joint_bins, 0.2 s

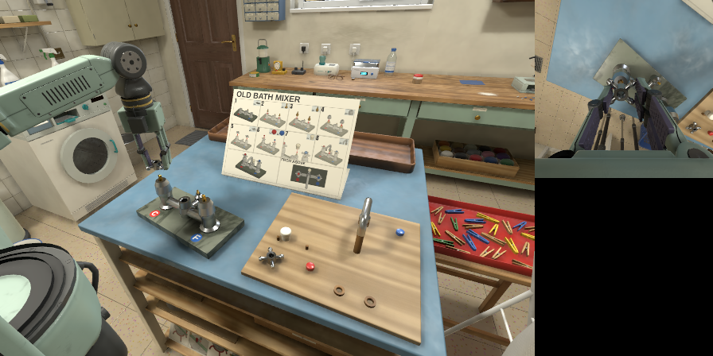R joints -84 107 74 98 72 102 -46, 645 259 174, 3 1 -100, 46 -89 0, 36. Torso joints 617. Base. Camera 216 -256 508, 76 35 -56, 40 -92 -4

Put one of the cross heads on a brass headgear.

129 125 132 128 130 126 129 0 128 128 128 128
